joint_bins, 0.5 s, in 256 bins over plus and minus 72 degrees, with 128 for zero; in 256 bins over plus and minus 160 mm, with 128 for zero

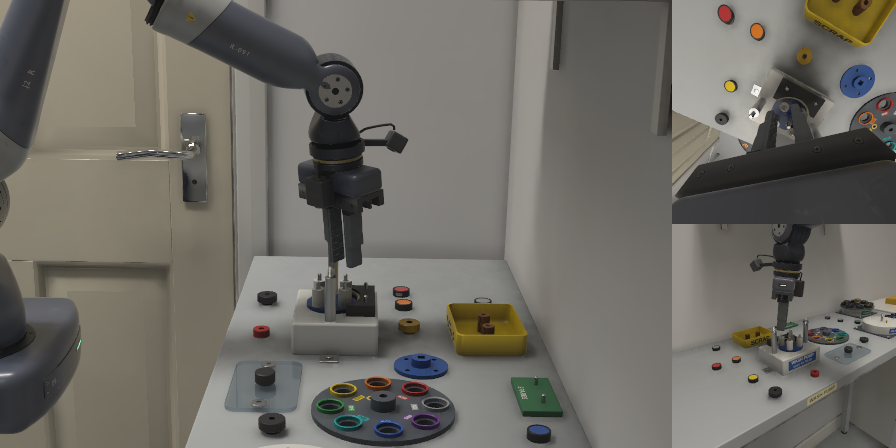R joints -7 33 85 4 58 -37, 532 75 959, 8 7 -99, 67 -75 0, 23. Torso joints 483. Camera 499 -1178 1340, 2 96 -26, 100 -1 1

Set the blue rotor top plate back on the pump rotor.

134 133 109 123 148 152 77 128
